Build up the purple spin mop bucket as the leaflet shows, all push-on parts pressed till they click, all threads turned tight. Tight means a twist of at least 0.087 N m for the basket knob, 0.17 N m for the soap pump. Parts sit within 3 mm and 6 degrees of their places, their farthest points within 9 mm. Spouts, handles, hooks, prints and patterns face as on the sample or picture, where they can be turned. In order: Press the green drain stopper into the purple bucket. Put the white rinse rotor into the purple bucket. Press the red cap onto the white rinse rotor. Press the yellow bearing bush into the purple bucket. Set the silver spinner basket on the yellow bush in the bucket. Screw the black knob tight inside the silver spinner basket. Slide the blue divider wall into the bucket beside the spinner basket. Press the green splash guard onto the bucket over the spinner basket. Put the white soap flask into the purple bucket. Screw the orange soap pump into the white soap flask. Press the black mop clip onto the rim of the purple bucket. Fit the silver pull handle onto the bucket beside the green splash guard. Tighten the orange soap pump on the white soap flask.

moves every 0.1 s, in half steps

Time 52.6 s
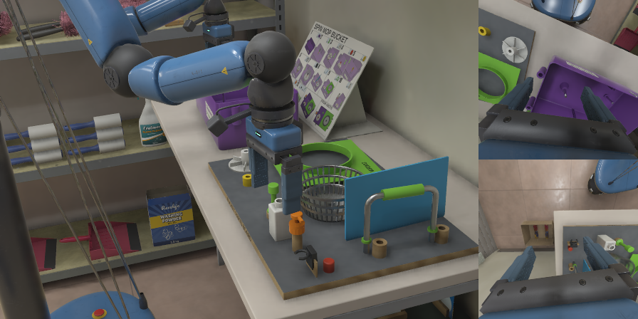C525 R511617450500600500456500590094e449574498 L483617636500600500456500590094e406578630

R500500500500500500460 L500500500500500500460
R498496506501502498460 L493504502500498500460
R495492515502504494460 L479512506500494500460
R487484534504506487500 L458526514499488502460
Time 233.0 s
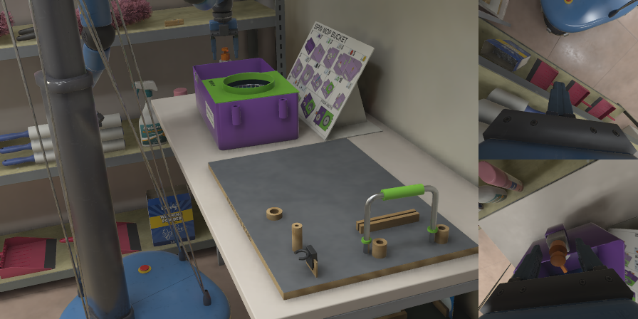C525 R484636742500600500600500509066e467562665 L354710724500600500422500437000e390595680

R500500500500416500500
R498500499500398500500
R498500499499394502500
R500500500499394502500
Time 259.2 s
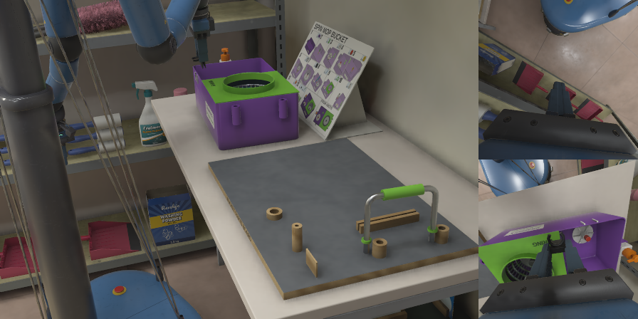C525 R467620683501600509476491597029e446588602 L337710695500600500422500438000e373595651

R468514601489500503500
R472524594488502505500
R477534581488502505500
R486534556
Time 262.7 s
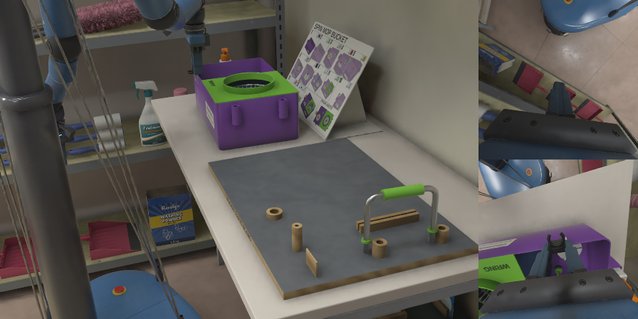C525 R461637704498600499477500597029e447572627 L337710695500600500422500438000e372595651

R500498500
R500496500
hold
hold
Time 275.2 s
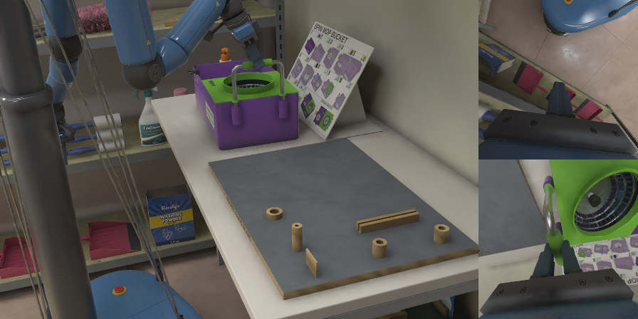C525 R511614631538592508477501597020e441595573 L337710695500600500422500438000e372595651

R500520500
R500524500
R500526500
R503532499
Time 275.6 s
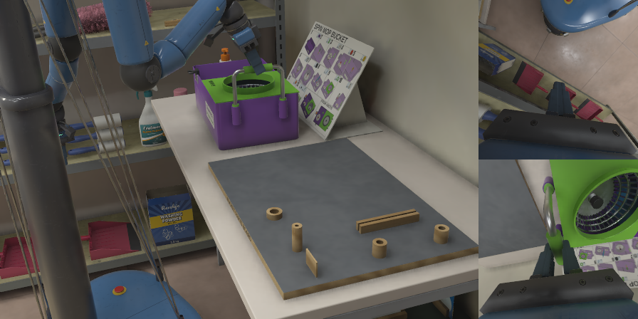C525 R511617631539592508477501597020e440595572 L337710695500600500422500438000e372595651

R503538499
R503542499497500505500
hold
hold
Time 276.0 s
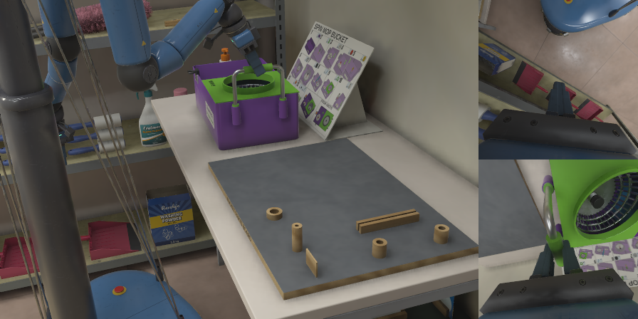C525 R511618631540591509477501597021e439595571 L336711695500600500422500438000e372595651

hold
hold
R502526501
R500516500
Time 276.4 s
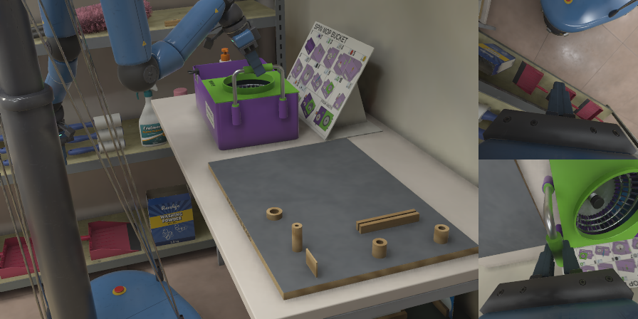C525 R511618631540591509477501597020e439595571 L337711695500600500422500438000e372595651

R500506500
R498498499
R498496499
hold
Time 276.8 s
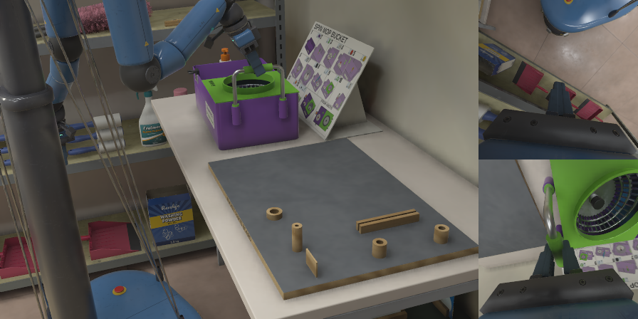C525 R511618631539592508477501597020e439595571 L337710695500600500422500438000e373596651

hold
R500496500499500502514
hold
hold
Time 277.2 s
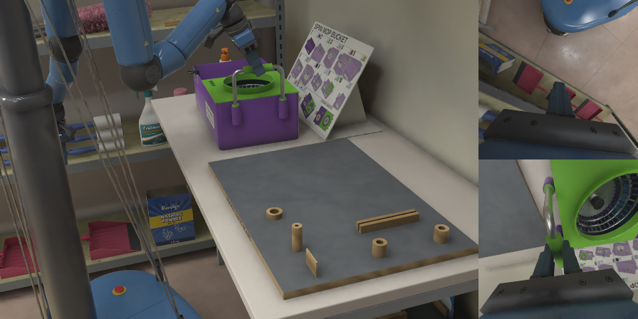C525 R511618631539592508477501597023e439595571 L337710695500600500422500438000e373595651

hold
R498500499
hold
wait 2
R500488500
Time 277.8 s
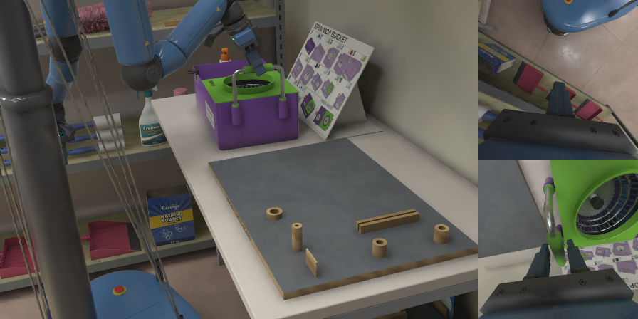C525 R511618631538592508477501597034e440595572 L337710695500600500422500438000e373595651

R500474500
R500462500
R499454497500500500536
R490446481504500497500
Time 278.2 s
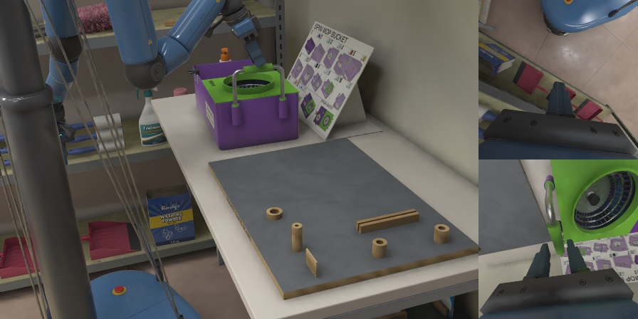C525 R511610631538592508477501597034e442595574 L337710695500600500422500438000e373595651

R481442460507500492500
R480434444509500487500
R483432434511500483500
R489448444508500486500
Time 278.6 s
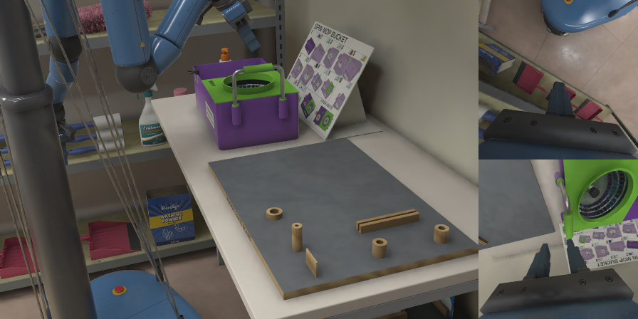C525 R507596619546588514477496597034e436595568 L337710695500600500422500438000e373595651

R495466463
R500484484501500498500
hold
hold
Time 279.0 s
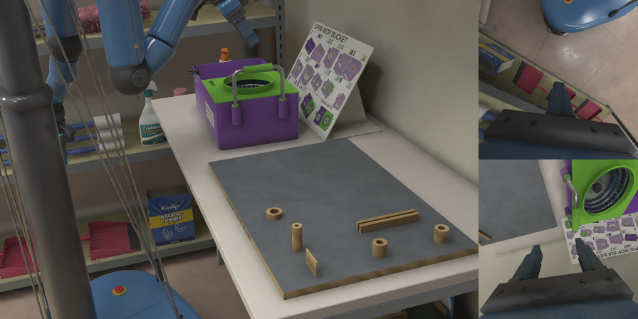C525 R506591614549586516477495597070e434595566 L337710695500600500422500438000e372595651

hold
hold
hold
hold
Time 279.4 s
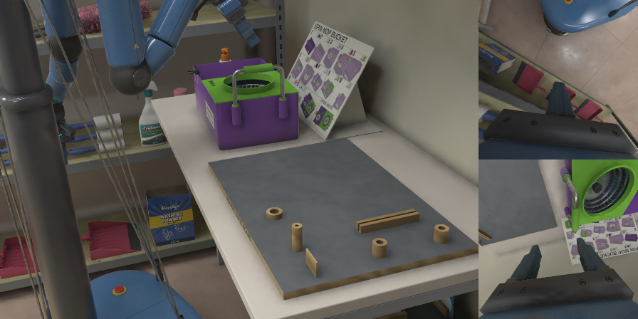C525 R506591614549586516477495597070e434595566 L337710695500600500422500438000e373595651

B502501500
B508504500
B517508501
B525512502
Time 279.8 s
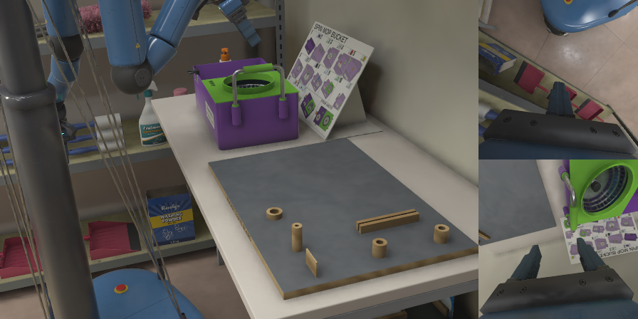C525 R508591617549586516477495597070e436595570 L338710698500600501422500437000e374595654

B532515502
B536516501
B536517501
B534516502
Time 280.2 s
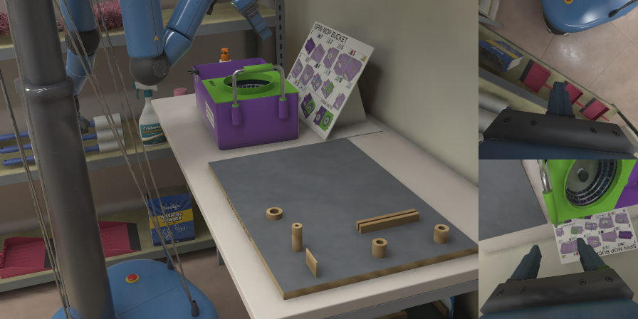C525 R516591634549586516476496597070e444595584 L346711713500600500422500437000e382595669

B529514502
B523511501
B515507501
B507503501
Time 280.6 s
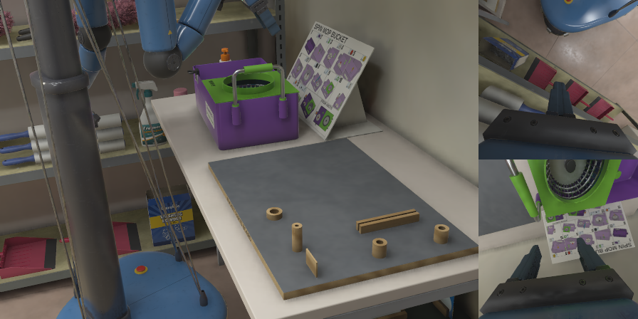C525 R522591645549586516476496597070e450595595 L351711724500600500423500437000e387595680

hold
hold
hold
hold
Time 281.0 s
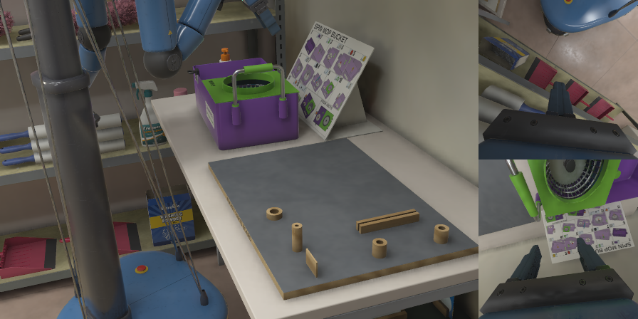C525 R521591644549586516476495597070e450595596 L351710723500600500423500437000e387595680

hold
hold
hold
hold
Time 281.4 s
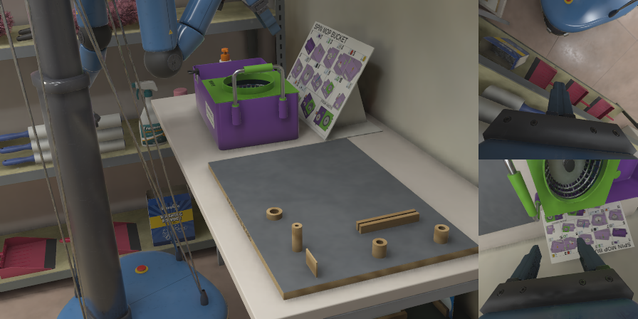C525 R522591645549586516476496597070e450595596 L351711724500600500423500437000e387595680

hold
R496502507498496499486
R495506522496490500500
R489510540491482500500
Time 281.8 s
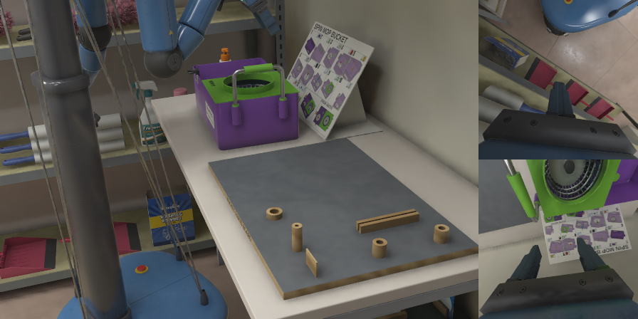C525 R521592647548586517472497596070e450595596 L351710724500600500423500437000e387595680

R486514554488474498500
R481518563485468498500
R478520564485468498500
R478520564487466499500
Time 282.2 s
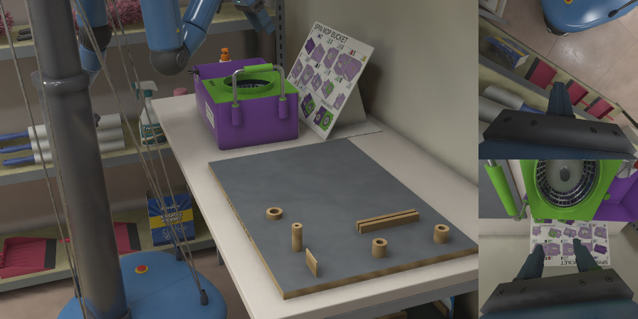C525 R517596660546587517452508587056e454595600 L351710724500600500423500437000e387595680

R478520564486466501500
R477518565486466501500
R476520564487466502500
R477520563487466502500
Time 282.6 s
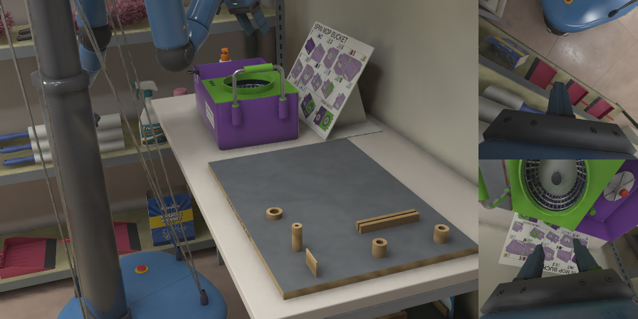C525 R512600674540590519431516570056e457595607 L351710724500600500423500437000e387595680

R477520563487466502500
R477520563486468504500
R478520561486468504500
R476522560486466504500
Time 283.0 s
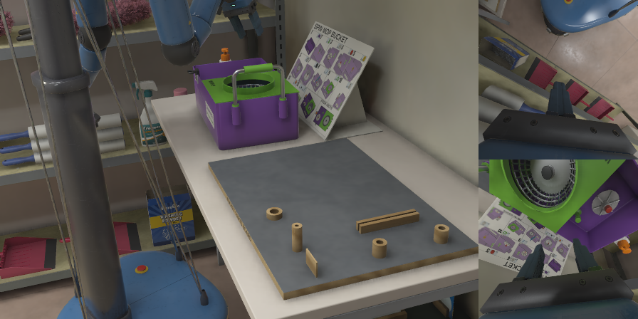C525 R507605688534592518415521549056e460593616 L351710724500600500423500437000e387595680

R476522560488466505500
R476520560488466505500
R474520559488466505500
R475522557488466505500
